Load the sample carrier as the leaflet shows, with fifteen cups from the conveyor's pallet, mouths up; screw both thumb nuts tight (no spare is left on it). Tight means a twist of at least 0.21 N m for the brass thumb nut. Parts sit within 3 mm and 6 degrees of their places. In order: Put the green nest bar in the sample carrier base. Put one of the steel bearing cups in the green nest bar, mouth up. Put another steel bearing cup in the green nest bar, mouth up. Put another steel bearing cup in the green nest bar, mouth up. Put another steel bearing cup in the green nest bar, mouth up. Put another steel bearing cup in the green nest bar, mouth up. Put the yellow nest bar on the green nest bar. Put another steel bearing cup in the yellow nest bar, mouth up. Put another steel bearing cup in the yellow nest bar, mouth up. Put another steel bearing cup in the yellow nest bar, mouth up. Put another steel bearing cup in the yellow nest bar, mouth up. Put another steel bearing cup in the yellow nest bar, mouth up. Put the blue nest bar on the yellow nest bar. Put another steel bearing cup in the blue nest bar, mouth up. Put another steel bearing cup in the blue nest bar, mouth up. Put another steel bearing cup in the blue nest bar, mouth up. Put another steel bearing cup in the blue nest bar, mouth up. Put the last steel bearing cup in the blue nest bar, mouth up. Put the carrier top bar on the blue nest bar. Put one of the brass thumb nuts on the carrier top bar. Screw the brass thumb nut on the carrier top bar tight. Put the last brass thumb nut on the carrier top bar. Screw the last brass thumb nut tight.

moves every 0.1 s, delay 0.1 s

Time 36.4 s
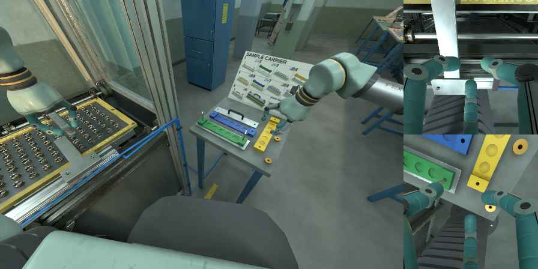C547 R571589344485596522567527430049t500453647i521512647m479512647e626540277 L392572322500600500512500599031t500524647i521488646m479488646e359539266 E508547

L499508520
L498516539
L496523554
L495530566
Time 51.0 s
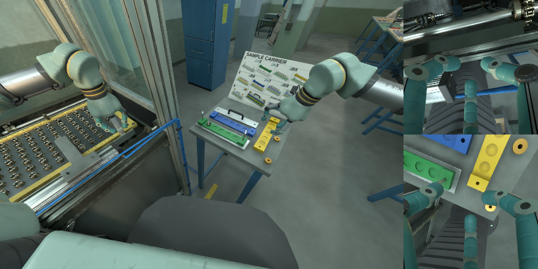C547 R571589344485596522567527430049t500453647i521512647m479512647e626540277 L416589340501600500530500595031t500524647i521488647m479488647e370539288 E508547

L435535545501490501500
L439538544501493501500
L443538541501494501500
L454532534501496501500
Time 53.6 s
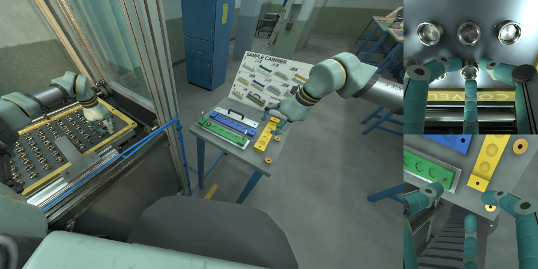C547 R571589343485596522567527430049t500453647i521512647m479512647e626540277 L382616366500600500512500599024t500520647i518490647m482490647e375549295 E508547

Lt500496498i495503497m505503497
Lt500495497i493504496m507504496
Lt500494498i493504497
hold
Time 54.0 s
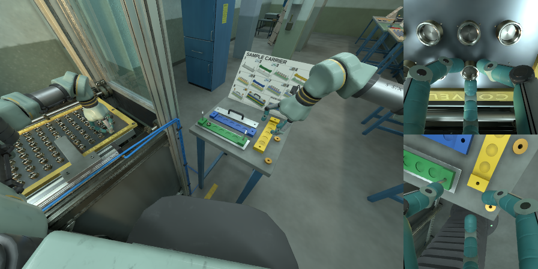C547 R571589343485596522567527430049t500453647i521512647m479512647e626540277 L382616366500600500512500599020t500517646i516491646m484491646e375549295 E508547

L501495498t500495498
L501491498
L500486498
L500482499
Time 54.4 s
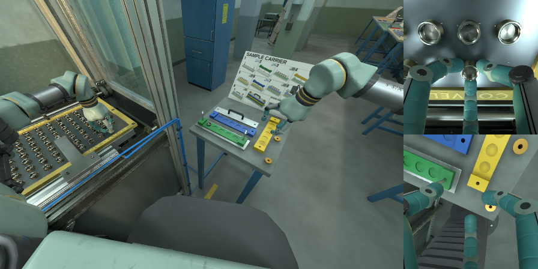C547 R571589343485596522567527430049t500453647i521512647m479512647e626540277 L382615366500600500512500599020t500517646i516491646m484490646e375549295 E508547

L500480499
L501481499
L501485498
hold
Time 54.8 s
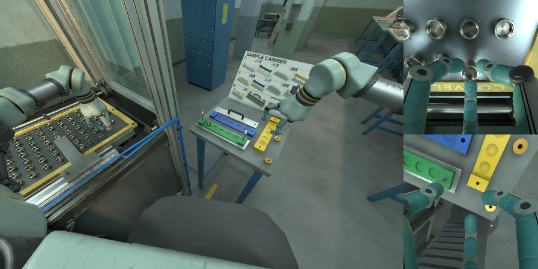C547 R571589343485596522567527430049t500453647i521512647m479512647e626540277 L382610366500600500512500599020t500517646i516491646m484490646e375547295 E508547

hold
hold
hold
L508493493
L518486486
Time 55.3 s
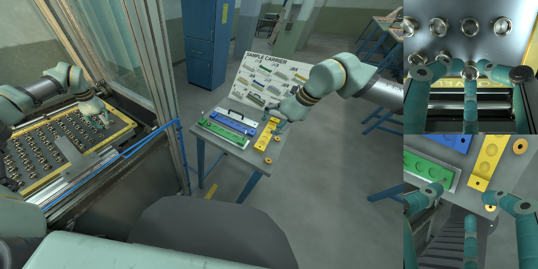C547 R571589343485596522567527430049t500453647i521512647m479512647e626540277 L382608366500600500512500599020t500517646i516491646m484490646e375546295 E508547

L533475475500501500500
L546466466500503500500
L556460458
L561459454500504500500
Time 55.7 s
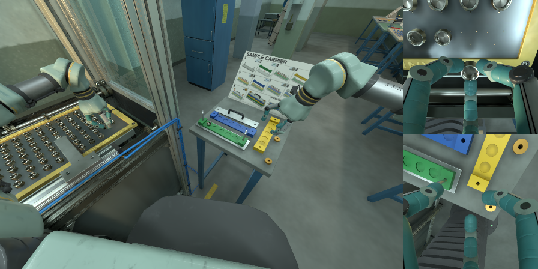C547 R571589343485596522567527430049t500453647i521512647m479512647e626540277 L390602360500600500513500599020t500517646i516491646m484490646e372543291 E508547

L565462452500505500500
L568467452499508500500
L572476452499511500500
L574485453499514499500
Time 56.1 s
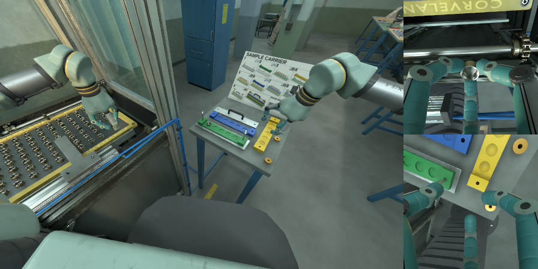C547 R571589344485596522567527430049t500453647i521512647m479512647e626540277 L410590346499600501518499598020t500517646i516491646m484490646e370540288 E508547

L577492453499516499500
L577495453499518499500
L578497453499518499500e535493539
L579498456499519500500
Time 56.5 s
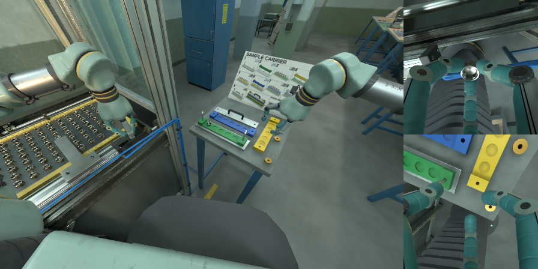C547 R571589344485596522567527430049t500453647i521512647m479512647e626540277 L434587331499600501534499594020t500517646i516491646m484490646e375538294 E508547

L582500465499519500500
L584501478499520499500
L585503498499520499500
L584504516499519499500
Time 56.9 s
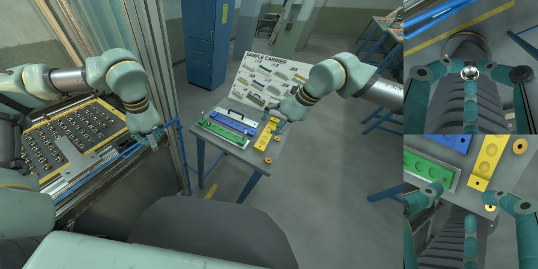C547 R571589344485596522567527430049t500453647i521512647m479512647e626540277 L460586320499600501553500585020t500517646i516491646m484490646e391535310 E508547

L581505530499519499500
L579505537500518499500
L577506541500518499500
L576507542501517499500
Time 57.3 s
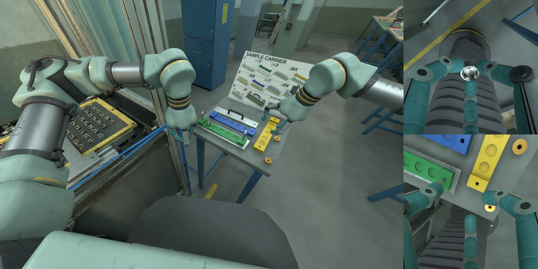C547 R571589343485596522567527430049t500453647i521512647m479512647e625540277 L486588327499600499570501571020t500517646i516491646m484490646e417534323 E508547

L575508543501517499500
L575509544501516499500
L573510544501515499500i492503497m506503498
L571511544501514499500
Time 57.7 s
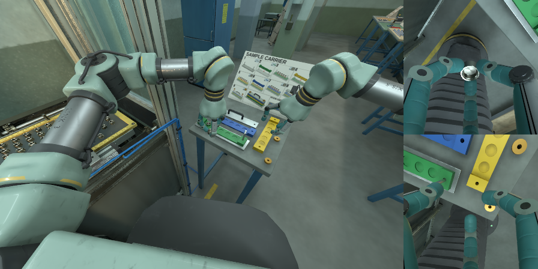C547 R571589343485596522567527430049t500453647i521512647m479512647e625540277 L511591341499600499582501557020t500517646i516491646m484490646e442533328 E508547

L565521540501513499500
L558532535501511499500
L542541526502509499500
L525542516
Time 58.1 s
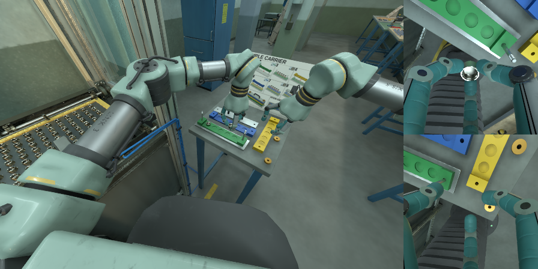C547 R571589343485596522567527430049t500453647i521512647m479512647e625540277 L533597354499600498590501544020t500517646i515490646m484490646e469537325 E508547

L510535508
L502524503501501499500
L499513500
hold
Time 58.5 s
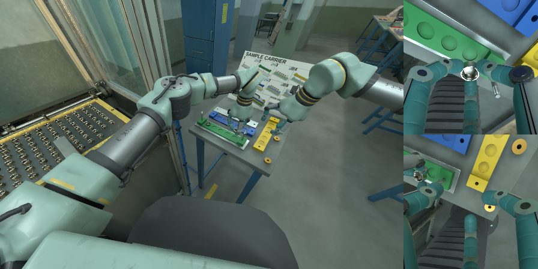C547 R571589343485596522567527430049t500453647i521512647m479512647e625540277 L540610359500600499592500540020t500517646i515490646m483490646e479545322 E508547

hold
hold
hold
Li494504497m507504497
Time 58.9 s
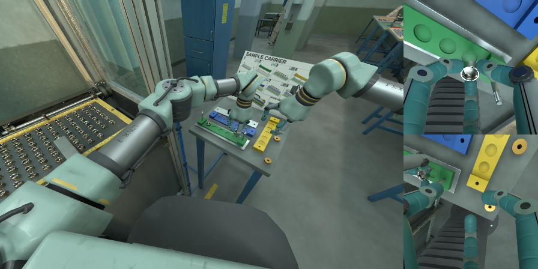C547 R571589343485596522567527430049t500453647i521512647m479512647e625540277 L540611359500600500592500540020t500517646i515490646m483490646e480546322 E508547

hold
hold
L496499498
L495499498
hold
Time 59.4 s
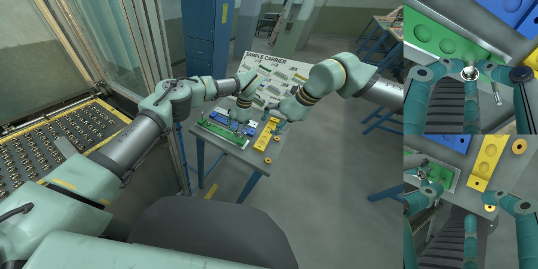C547 R571589343485596522567527430049t500453647i521512647m479512647e625540277 L540611359500600500592500540020t500517646i516491646m484490646e479546322 E508547

hold
hold
L499501498
L499505498
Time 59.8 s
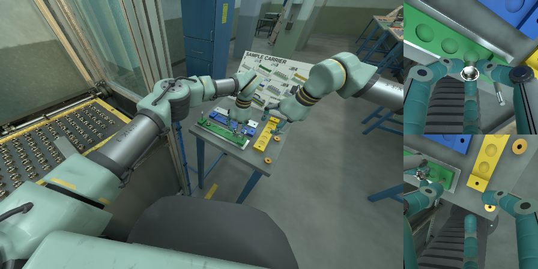C547 R571589343485596522567527430049t500453647i521512647m479512647e625540277 L539611359500600500592500540020t500517646i516491646m484490646e478546322 E508547

L499510498
L499514498
L499515498
L499515498
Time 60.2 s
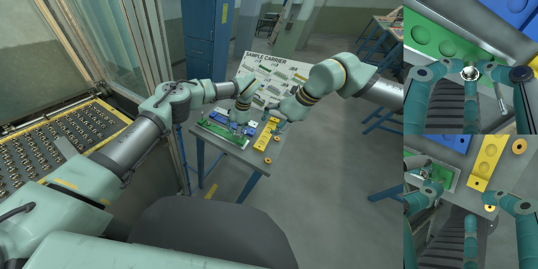C547 R571589343485596522567527430049t500453647i521512647m479512647e625540277 L540615359500600500592500540020t500517646i516491646m484490646e479548322 E508547

L499513498
L499510498
hold
hold
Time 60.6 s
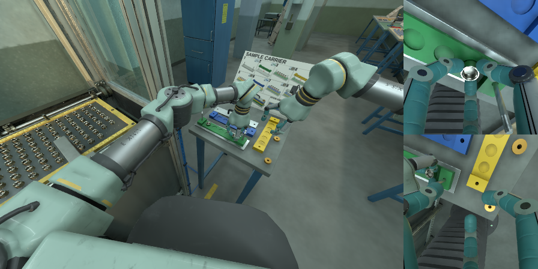C547 R571589343485596522567527430049t500453647i521512647m479512647e625540277 L540620359500600500592500540020t500517646i516491646m484490646e479551322 E508547

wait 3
Lt500498499i497502499m504501499
Lt500499500i500500501m501500500
Lt500501500i501499500m499499500
Lt500503500i503498500m497499500
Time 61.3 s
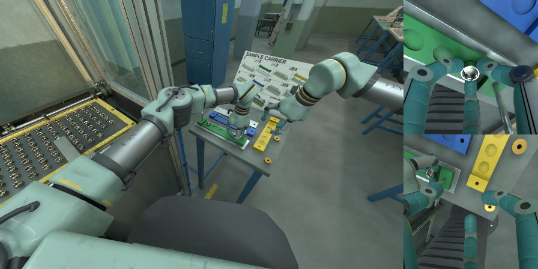C547 R571589343485596522567527430049t500453647i521512647m479512647e625540277 L540620359500600500592500540021t500518647i516491647m483490647e480551322 E508547

Lt500504500i504498500m496498500
Lt500504500i504498500
Li503498500m497498500
Lt500503500i503498500m497498500
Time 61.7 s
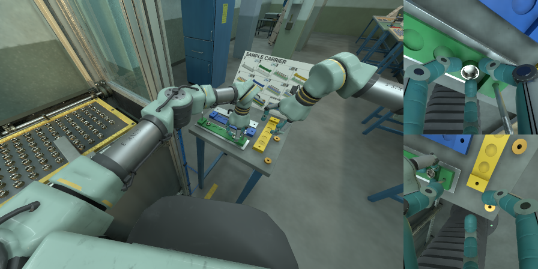C547 R571589343485596522567527430049t500453647i521512647m479512647e625540277 L540620359500600500592500540027t500521646i519489646m481489646e480552322 E508547

L498494499
L498485498500499500500t500502500
L497468498500498500500m500500501
L495448496500496500500i499500500m501501500
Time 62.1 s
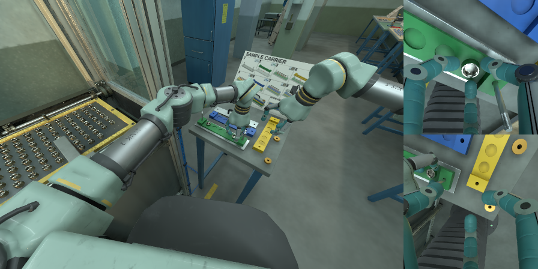C547 R571589343485596522567527430049t500453647i521512647m479512647e625540277 L540618359500600500592500540033t500523646i521487646m478487646e479551322 E508547

L485438490501493500500e480465506
L470440481500491500500
L454451472500488500500
L440464464500487500500
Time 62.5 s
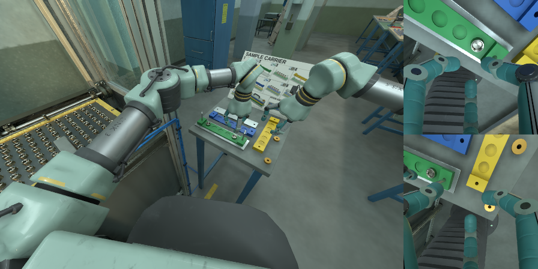C547 R571589343485596522567527430049t500453647i521512647m479512647e625540277 L534600355500600500588500547032t500524646i521488646m479488646e472540324 E508547

L431476458500485500500
L425484454499484500500
L423487453499484500500
L422489453499484500500
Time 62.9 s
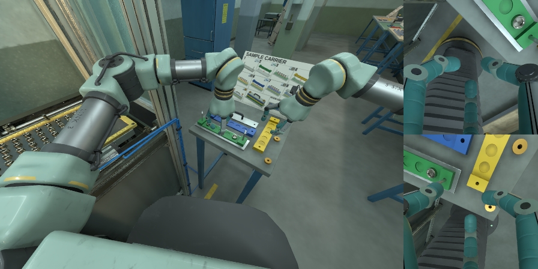C547 R571589343485596522567527430049t500453647i521512647m479512647e625540277 L514592343501600501579499561032t500524646i520488646m479488646e447534328 E508547

L422490453499484501500
L421492453499484501500
L421493454499484501500
L420493457499484500500
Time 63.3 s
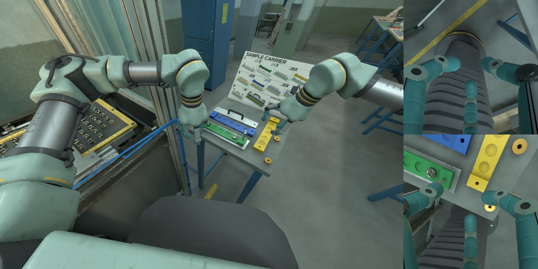C547 R571589343485596522567527430049t500453647i521512647m479512647e626540277 L489589328500600501567499574032t500524646i520488646m479488646e422534325 E508547

L418493464499484500500
L416495479499483500500
L415496497499483501500
L416498515499483501500
